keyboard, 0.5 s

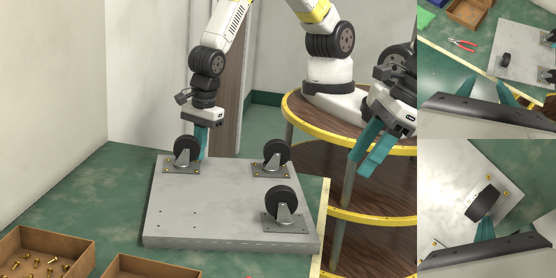R 7 605 1277, -3 100 -4, -81 0 58, 0. L 323 427 904, -41 91 -1, -2 0 100, 56. Camera 655, 2 40 92, 100 -6 0

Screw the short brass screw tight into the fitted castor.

R> a7 f7 w2 q45 L> d1 r1 w1
